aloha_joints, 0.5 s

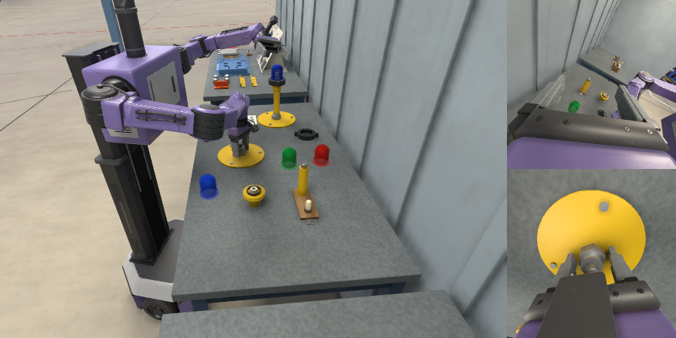R joints 81 -3 78 90 -71 -93 -36, 353 127 786, 0 0 -100, 36 93 0, 62. L joints 99 97 94 120 -13 -50 149, 479 262 1148, 50 -84 -20, -81 -54 22, 94. Torso joints 700. Base. Camera 644 -917 1418, -18 81 -56, 98 21 -3
[1.729, 1.697, 1.647, 2.090, -0.231, -0.877, 2.593, 1.00, 1.422, -0.055, 1.355, 1.574, -1.232, -1.631, -0.626, 0.66, 0.700, 0.000, 0.000, 0.000]

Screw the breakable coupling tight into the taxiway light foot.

[1.730, 1.696, 1.648, 2.089, -0.231, -0.878, 2.596, 1.00, 1.311, -0.036, 1.449, 1.576, -1.287, -1.763, -1.773, 0.66, 0.700, 0.000, 0.000, 0.000]
